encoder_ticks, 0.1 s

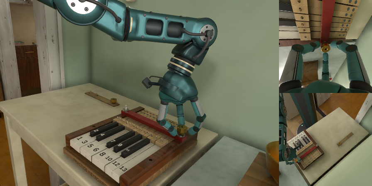R joints -22 58 28 -3 -111 -7, 600 210 93, 23 12 -97, 85 46 26, 35, tips 0 -26 152, 22 13 153, -23 13 152. Torso joints 746. Base. Camera 513 -300 358, -6 94 -33, 99 8 6
1797,2711,2371,2016,782,1971,35,0,-26,152,22,13,153,-23,13,152,746,0,0,2048

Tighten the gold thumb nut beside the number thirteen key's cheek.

1792,2708,2379,1890,822,1653,35,0,-26,152,22,12,153,-22,13,152,746,0,0,2048
